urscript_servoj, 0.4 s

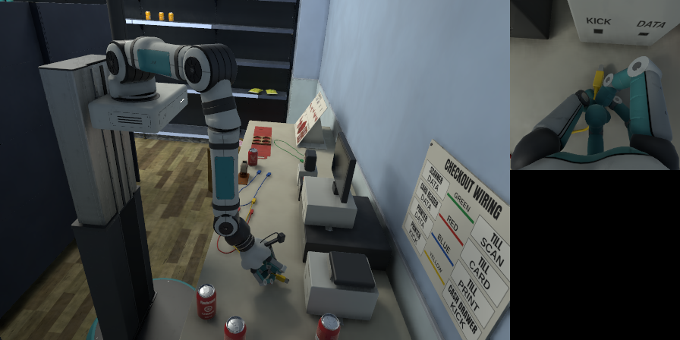R joints 36 78 99 137 34 -32, 543 -237 27, 59 4 -81, -61 -63 -48, 24, tips 0 23 111, 19 -10 106, 8 6 134, 16 -21 78, -6 -4 139. Torso joints 981. Base. Camera 507 -940 760, -5 88 -46, 99 9 5
servoj([0.6361, 1.3648, 1.7209, 2.3839, 0.5918, -0.5597])
rq_move(217)
set_thumb([0.000, 0.023, 0.111])
set_index([0.019, -0.010, 0.106])
set_middle([0.008, 0.006, 0.134])
set_ring([0.016, -0.021, 0.078])
set_little([-0.006, -0.004, 0.139])
set_torso([0.981])
set_base([0.000, 0.000, 0.0000])

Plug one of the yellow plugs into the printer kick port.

servoj([0.6665, 1.3613, 1.7151, 2.2596, 0.6212, -0.3783])
set_thumb([0.000, 0.025, 0.109])
set_index([0.019, -0.010, 0.105])
set_middle([0.007, 0.006, 0.133])
set_ring([0.015, -0.020, 0.084])
set_little([-0.006, -0.003, 0.139])
set_base([0.000, 0.000, -0.0001])
